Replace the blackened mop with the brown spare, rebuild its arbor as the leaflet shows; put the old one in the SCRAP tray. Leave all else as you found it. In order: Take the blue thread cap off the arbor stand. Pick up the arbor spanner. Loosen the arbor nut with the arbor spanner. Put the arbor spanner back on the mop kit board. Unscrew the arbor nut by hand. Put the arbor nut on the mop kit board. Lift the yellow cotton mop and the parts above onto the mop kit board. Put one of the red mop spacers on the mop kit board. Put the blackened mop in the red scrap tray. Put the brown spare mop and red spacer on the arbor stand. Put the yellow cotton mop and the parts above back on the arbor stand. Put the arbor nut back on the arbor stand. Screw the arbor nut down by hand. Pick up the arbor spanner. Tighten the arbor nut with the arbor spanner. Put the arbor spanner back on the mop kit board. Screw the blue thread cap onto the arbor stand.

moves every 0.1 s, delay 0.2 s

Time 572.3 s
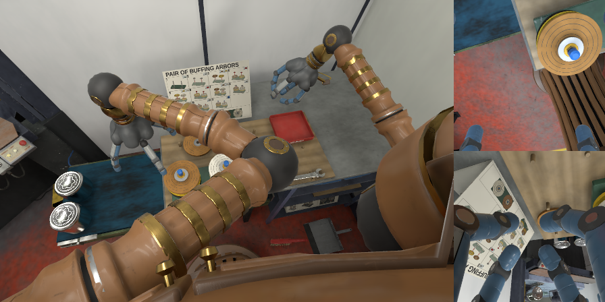C561 R552670414453588507432468434040t500470679i530500679m500530679r470500679e624631315 L428668346501600500575499566195t500610679i610500679m500390679r390500679e519596297 E483560

R453477495504494516500 L450494477499489500500
R454475494503494516500 L449494478499490501500
R455473494503494516500e479513505 L449494477500490501500e461505525
R456472493503495516500 L450494477500489500500e459506524
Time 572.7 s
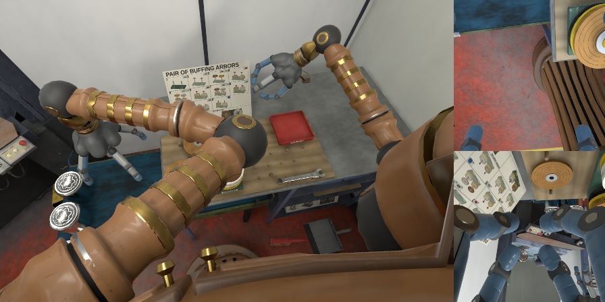C561 R530661413434575505448458426040t500470679i530500679m500530679r470500679e618636317 L406666336501600500563500578195t500610679i610500679m500390679r390500679e505596309 E483560

R457471493503496516500 L450494477500489500500e456502524
R458469493503497517500 L450494475500489501500
R459467494503497517500 L452494472500489501500
R461467494502498517500 L456495467500488501500
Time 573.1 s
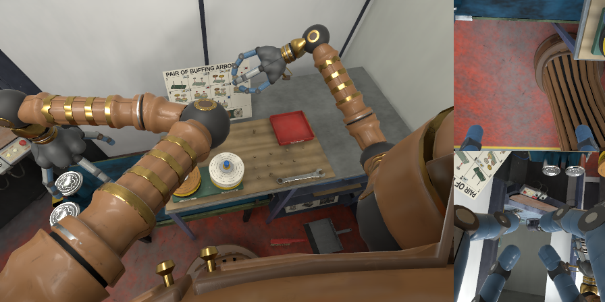C561 R511648411418557502465451420040t500470679i530500679m500530679r470500679e610641319 L384663326501600500550500587195t500610679i610500679m500390679r390500679e487598321 E483560

R462465496502499517500 L459495463500487501500
R462464497502501517500 L462495459500487500500
R462464498502502517500 L466496456500487500500
R462464499502503517500 L470497453500486501500
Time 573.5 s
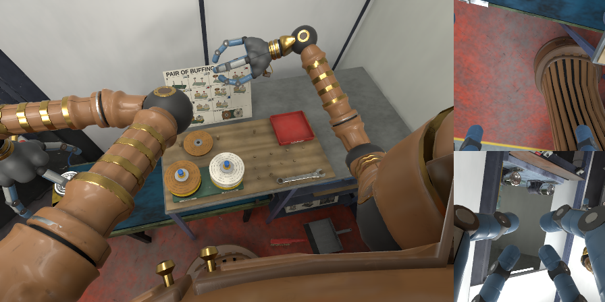C561 R493633409406535500480447417040t500470679i530500679m500530679r470500679e602645321 L364661313500600500533500595195t500610679i610500679m500390679r390500679e466597329 E483560

R462464502503505517500 L474497451500486501500
R461465506504507516500 L478497448499486500500e460506501
R459468508504509514500 L482497447499486500500e459507498
R458473511505512512500 L485498446500486500500
